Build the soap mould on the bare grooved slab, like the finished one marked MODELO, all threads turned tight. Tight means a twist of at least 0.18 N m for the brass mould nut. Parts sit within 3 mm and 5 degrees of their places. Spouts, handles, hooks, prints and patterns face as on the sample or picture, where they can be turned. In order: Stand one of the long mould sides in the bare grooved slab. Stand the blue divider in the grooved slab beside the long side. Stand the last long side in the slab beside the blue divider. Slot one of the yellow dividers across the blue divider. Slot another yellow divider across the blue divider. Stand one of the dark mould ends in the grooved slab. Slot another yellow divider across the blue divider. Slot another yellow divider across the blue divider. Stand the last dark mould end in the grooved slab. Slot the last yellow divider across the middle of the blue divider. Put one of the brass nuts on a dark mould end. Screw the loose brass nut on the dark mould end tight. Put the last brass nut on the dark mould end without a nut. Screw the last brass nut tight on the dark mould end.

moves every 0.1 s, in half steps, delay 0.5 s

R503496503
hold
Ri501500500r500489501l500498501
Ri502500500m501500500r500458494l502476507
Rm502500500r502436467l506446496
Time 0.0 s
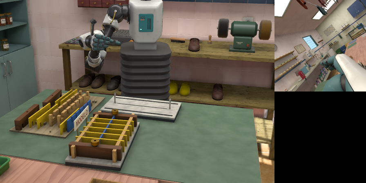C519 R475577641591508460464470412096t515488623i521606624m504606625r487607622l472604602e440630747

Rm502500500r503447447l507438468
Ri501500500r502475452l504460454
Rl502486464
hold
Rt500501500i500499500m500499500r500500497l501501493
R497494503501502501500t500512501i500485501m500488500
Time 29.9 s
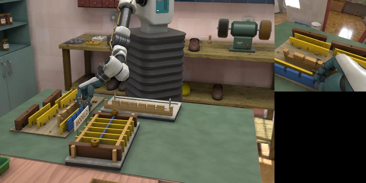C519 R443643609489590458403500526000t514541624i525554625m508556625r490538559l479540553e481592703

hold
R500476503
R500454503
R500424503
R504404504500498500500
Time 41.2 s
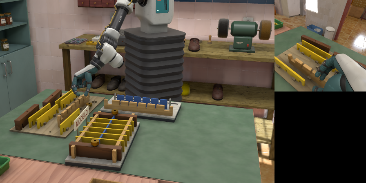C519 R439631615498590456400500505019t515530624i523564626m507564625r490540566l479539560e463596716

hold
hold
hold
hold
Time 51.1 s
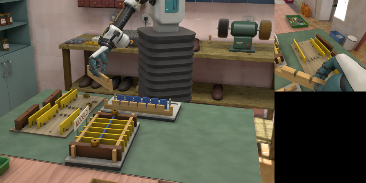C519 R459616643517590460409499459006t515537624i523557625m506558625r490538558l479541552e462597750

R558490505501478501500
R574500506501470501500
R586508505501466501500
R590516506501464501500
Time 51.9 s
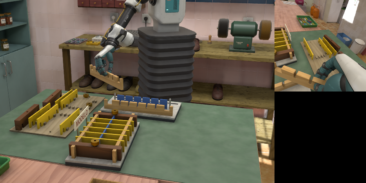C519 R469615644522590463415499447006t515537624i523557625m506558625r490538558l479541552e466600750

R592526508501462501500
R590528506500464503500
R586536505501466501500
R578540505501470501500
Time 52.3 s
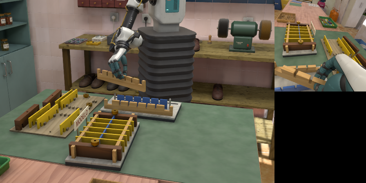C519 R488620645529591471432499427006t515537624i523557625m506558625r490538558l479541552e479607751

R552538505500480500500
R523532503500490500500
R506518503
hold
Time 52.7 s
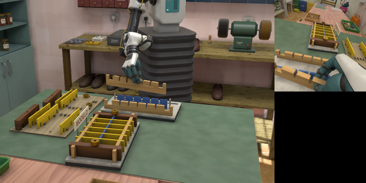C519 R507626646535592480454498411006t515537624i523557625m506558625r490538558l479541552e493612752

R500498503
hold
R501498501497500500500
R500508503491500503500
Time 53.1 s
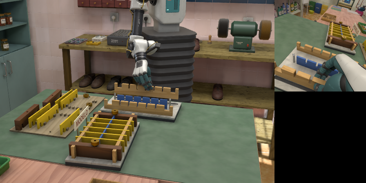C519 R519635646537592487468499405006t515537624i523557625m506558625r490538558l479541552e501613753

R497520506486500503500
R497522506489500503500
R500516506
R504506504
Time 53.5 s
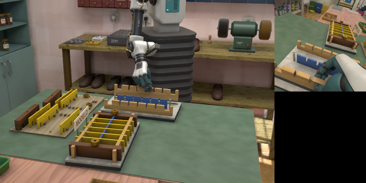C519 R519636646537592487469499405006t515537624i523557625m506558625r490538558l479541552e501614753

R506502509
R506500511
R506500511
R506496503501502499500
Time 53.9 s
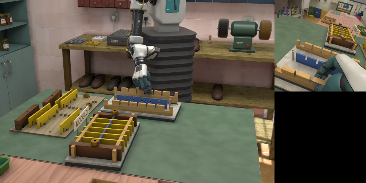C519 R518639646536591480469492405006t515537624i523557625m506558625r490538558l479541552e501615758

R507496499504500499500
R507496493507500499500
R504498493507500499500
R501500493507500499500
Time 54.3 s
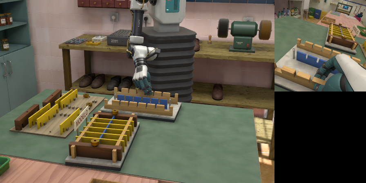C519 R518641648536591480469491405006t514537624i523557625m506558625r490538558l479541552e501615759

R500502494506500497500
R499502499
R499502501
R499500501
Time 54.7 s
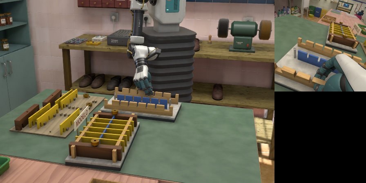C519 R519641647536591482468494405006t514536624i523557625m506558625r490538558l479541552e502615758

hold
hold
R501498501
R501500501t502518493i498490496m499492496
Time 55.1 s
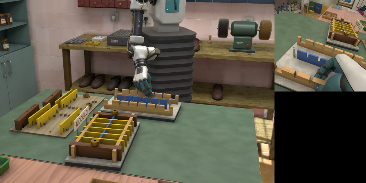C519 R519642646538591486468498405006t514536624i523557625m506558625r490538558l479541552e502614756

Rt501506498i499496499m500497499
Rt500499500i500501500m500501500
Rt500497500i500503500m500503500
Rt500495500i500505500m500505500
Rt500495500i501506500m500506500r500501503l500498502
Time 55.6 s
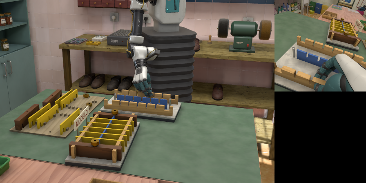C519 R519642646538591486468498405006t514536624i523557625m506558625r490538558l479541552e501614756

Ri501504500m500503500r500500503l500499505
Rr500502506l500499505
Rt501500500r500501504
Ri500499500r500501503
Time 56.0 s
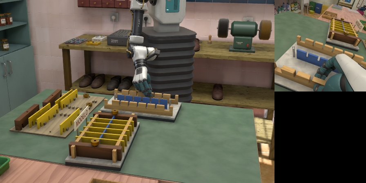C519 R519642646538591486468498405011t514534624i523560626m506560625r490538558l479541552e501614756

Rr500500502l500500502
hold
Rr500501501
R501492501t500503500i500497500m500497500r500501501l501500501
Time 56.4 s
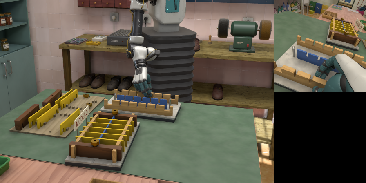C519 R519643646538591486468498405019t514530624i523564626m506564625r490539563l478539556e501614756

R501478501t500506499i500497499m500498499r500501500
R499460501t500502500i500498500m500497500
R483450503500508500500t501507498i500496499m500497499
R462452504500516500500t500499501i500500501m500499501
R436466507500528500500t500506498i500497499m500498499
R421480508500534500500t499497501i500502500m500501501
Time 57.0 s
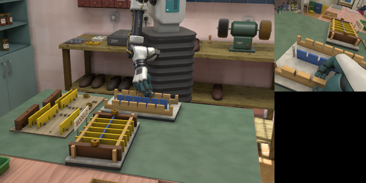C519 R519642646538591486468498405018t515530624i523563626m506564625r490540566l478539559e501614756

R412490508500538500500
R409492508499538499500
R412496508499538499500
R411498506499540501500
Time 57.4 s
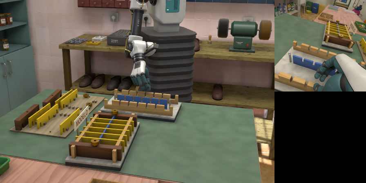C519 R515634647537591483463498407008t516536623i523559625m506560624r490540566l479539559e498614755

R412498508499540501500
R412498508500538500500
R412496505500538500500
R412498505500540500500
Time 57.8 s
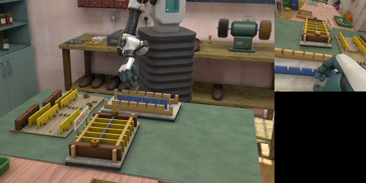C519 R497631648532591474440498420012t515534624i523561625m506561625r490540566l479539559e485611757

R414498507499540499500
R412498508499538499500
R414498507500538500500
R411498506500540500500
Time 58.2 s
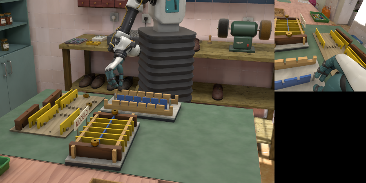C519 R477631649524591465420498440012t515533624i523561625m506561625r490540566l479539559e474607759

R412496505500538500500
R415498505500538500500
R414500504499540501500
R415502505499538501500
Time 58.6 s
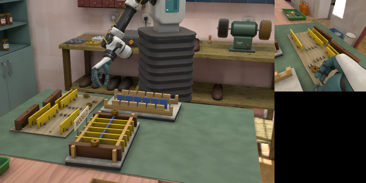C519 R458632650514590459407499464012t515533624i523561625m506561625r490540566l479539559e464602759

R417506507500536500500
R424508505500534500500
R441508505500528500500
R460506503500520500500
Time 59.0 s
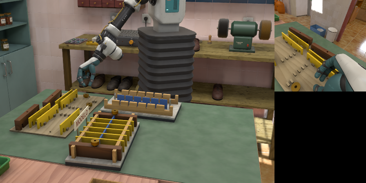C519 R438632652503590457400500492012t515533624i523561625m506561625r490540566l479539559e458596756

R482502501
hold
R503498503
hold
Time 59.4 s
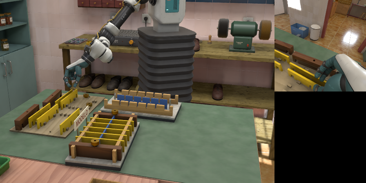C519 R420634653492590457402500518012t515533624i523561625m506561625r490540566l479539559e457593750

hold
hold
R499508501
R496520501
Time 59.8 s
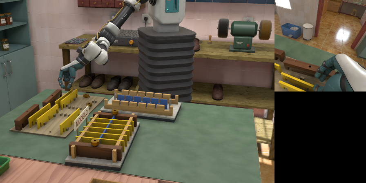C519 R414635653488590458404500527012t515533624i523561625m506561625r490540566l479539559e458593747

R497524500
R501522501
R501516501499500501500
R501510501
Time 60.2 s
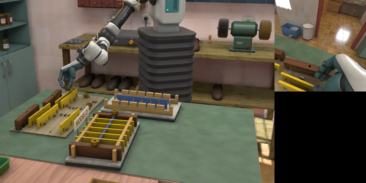C519 R415635653488590458404500527012t515533624i523561625m506561625r490540566l479539559e458593747

R501506501
R500506503
R500506503
R497506503
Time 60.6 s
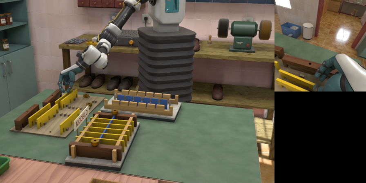C519 R414641653488590458404500527012t515533624i523561625m506561625r490540566l479539559e460594746

R497504503
R497502503
hold
hold
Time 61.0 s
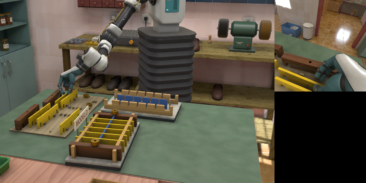C519 R413643653488590458404500527012t515533624i523561625m506561625r490540566l479539559e461595746

R501496501
hold
Rt500505500i500496500m500495500
hold
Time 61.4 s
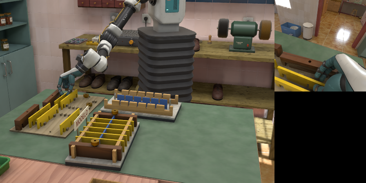C519 R413645653488590458404500527012t515533624i523561625m506561625r490540566l479539559e462595746

Ri500496500m500495500
Rt500504500i500496500m500495500
Rt500499500i500496500m500495500
Rt500501500i500500499m500499500
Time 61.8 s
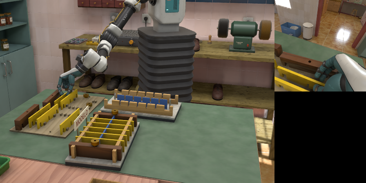C519 R413645653488590458404500527012t515533624i523561625m506561625r490540566l479539559e462595746

Rt501511496i499497498m500496497r500500499l500500499
Rt503522491i498494497m499493495r500500497l500500497
Rt503526488i498490496m499489493
Rt503524490i498489496r500500497
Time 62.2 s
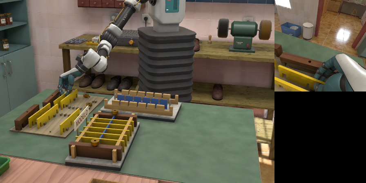C519 R412645653488590458404500527004t515537625i524557625m506555626r490540566l479539559e462595746

Rr500500497l501501498
Rl501501498
Rt503522490r500500497l500501498
Rr500497498l500500498
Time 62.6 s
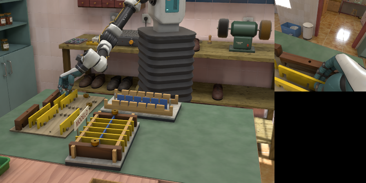C519 R412645653488590458404500527001t515540624i523556625m506555625r490540564l479539557e462595746

hold
hold
hold
hold
hold
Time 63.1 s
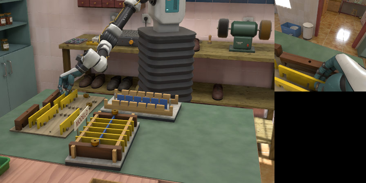C519 R413645653488590458404500527000t515540624i523556625m506555625r491540560l479540554e462595746

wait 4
R506492500
R508486500
R508480500
R506476500
R503466500
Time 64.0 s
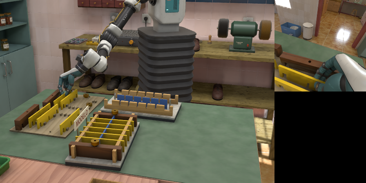C519 R413645653488590458404500527000t515540624i523556625m506555625r491537559l479540553e462595746

R504452501
R507432501
R518420499
R552436493
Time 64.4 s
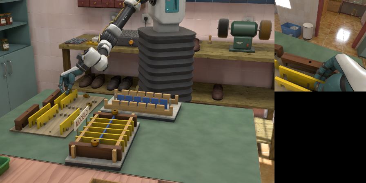C519 R414642653488590458404500527000t515540624i523556625m506555625r491537559l479540553e461595746

R588462489
R612480485501502501500
R619486484
R620490482
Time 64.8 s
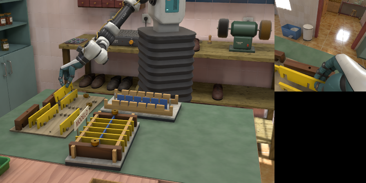C519 R414632653488590458404499527000t515540624i523556625m506555625r491537559l479540553e457592747

R616492484499500501500
R616494484
R617494485
R617494485501502501500
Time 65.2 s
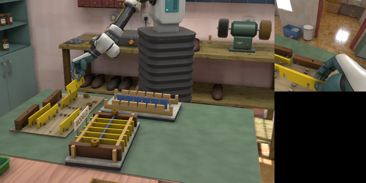C519 R433624650487590458404499527000t515540624i523556625m506555625r491537559l479540553e464596744

R617494485
R616494487500500503500
R616496487499500501500
R613500487
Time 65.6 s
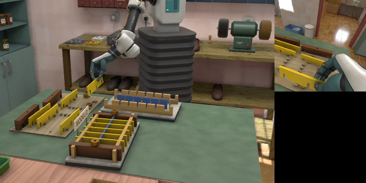C519 R457623646486590458404498528000t515540624i523556625m506555625r491537559l479540553e485603737

R603504488
R574514492499500501500
R541520496
R516516502500500500500
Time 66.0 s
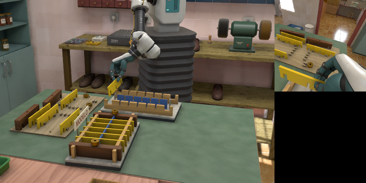C519 R481623643484590459404496528000t515540624i523556625m506555625r491537559l479540553e507604732

hold
hold
hold
R501496501
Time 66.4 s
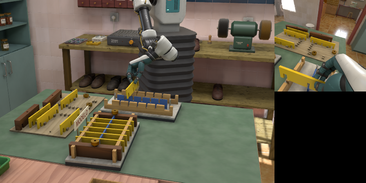C519 R500625640483589458404496529000t515540624i523556625m506555625r491537559l479540553e524601730

hold
R501496501500500506500
R504498501501500518500
R506500503501500524500
R506502503501500521500
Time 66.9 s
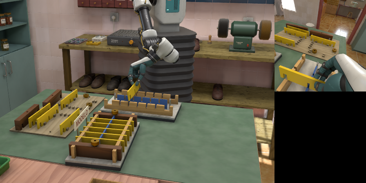C519 R501627640484590458404496529000t515540624i523556625m506555625r491537559l479540553e525601730

R504502501500498517500
R501502501500498511500
R500502503500500506500
R500504503
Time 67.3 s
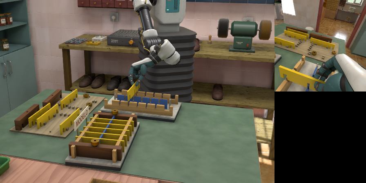C519 R501627639477588459405488529000t515540624i523556625m506555625r491537559l479540553e526601730

R501506501
R503508503
R503508503
R501508504
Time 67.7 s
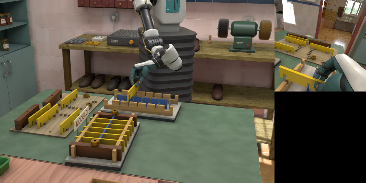C519 R501628639468586460407478528000t515540624i523556625m506555625r491537559l479540553e528601730

R500508503
R500508503
R501508501
R501508501
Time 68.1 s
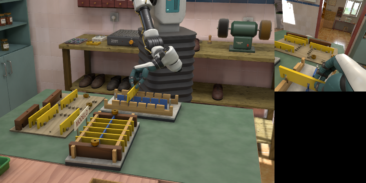C519 R501630639467586460407478528000t515540624i523556625m506555625r491537559l479540553e528601730

R501508501
R500508503
R501508504
R503504503
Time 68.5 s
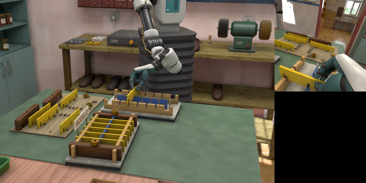C519 R501633639467586460407478528000t515540624i523556625m506555625r491537559l479540553e527601730

R507500501
hold
R506498500
R501502501499500496500
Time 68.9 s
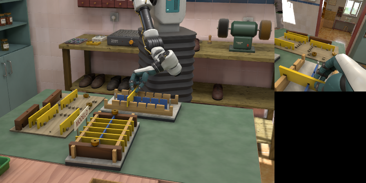C519 R501635639467586460407478528000t515540624i523556625m506555625r491537559l479540553e527601730

R500504503499500493500
R499508504499500493500
R500508503
R500510503497500497500
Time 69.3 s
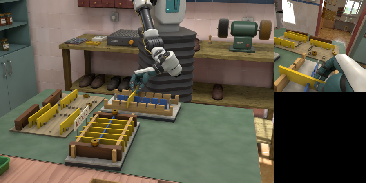C519 R501636639467586460407478528000t515540624i523556625m506555625r491537559l479540553e528601730

R500508503
R500508503
R501508504
hold
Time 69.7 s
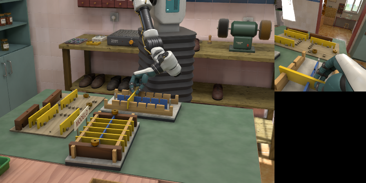C519 R501638639471586459406482529000t515540623i523556625m506555625r491537559l479540553e527601730

R501500501
hold
hold
Rt503519492i498491496m499490495
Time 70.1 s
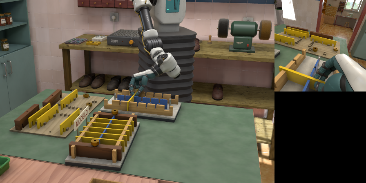C519 R501641639472586458406483529000t515540623i523556625m506555625r491537559l479540553e527601731

Rt501508497i499496499m500496498
Rt500499500i500501500m500501500
Rt500497500i500503500m500503500
Rt500496500i500504500m500504500
hold
